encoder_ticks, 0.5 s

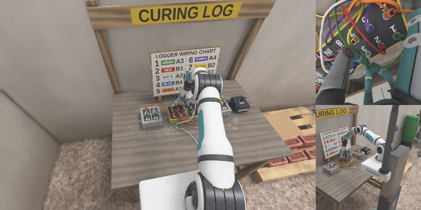R joints 14 70 59 0 51 -14, 727 -165 109, 0 0 -100, 100 0 0, 10, tips 0 -13 133, 113 -37 129, 8 10 133, -8 11 133, -112 -36 130. Torso joints 884. Base. Camera 20 172 976, 63 -12 -76, -18 -98 0
2207,2842,2722,2049,2624,1886,10,0,-13,133,113,-37,129,8,10,133,-8,11,133,-112,-36,130,884,0,0,2048

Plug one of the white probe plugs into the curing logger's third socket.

2207,2842,2722,2049,2625,1887,0,0,-1,126,110,-36,132,1,1,126,-2,2,126,-110,-35,132,884,0,0,2048
